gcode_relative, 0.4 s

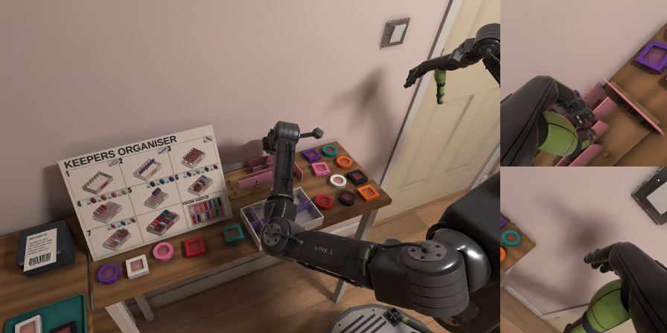R 450 -333 1077, 0 0 -100, 100 0 0, 96, tips 15 -12 123, 21 106 124, 4 106 125, -13 107 122, -28 104 102. L 623 86 868, 1 -1 -100, -92 40 -2, 8, tips 15 -35 124, 24 -58 125, 6 -58 125, -10 -40 66, -22 -39 60. Base. Camera -24 613 1621, 61 -39 -69, -54 -84 -1

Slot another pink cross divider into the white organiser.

T2 G91 G1 X26.2 Y-27.0 Z2.7 A0.9 B0.4 C10.8 S7.3
